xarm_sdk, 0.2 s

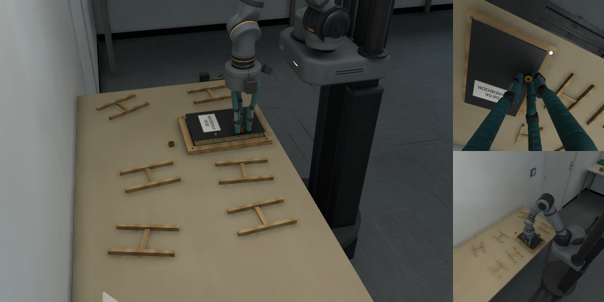R 358 217 54, 0 0 -100, -90 43 0, 25. Base. Camera 686 1379 814, -19 -79 -58, -97 24 0
arm.set_servo_cartesian([358.1, 216.9, 54.1, 179.9, -0.3, -115.3])
arm.set_gripper_position(163)
base.move(0.0, 0.0, 0.0)

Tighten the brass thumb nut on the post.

arm.set_servo_cartesian([358.1, 216.9, 54.1, 179.4, -0.3, -85.8])
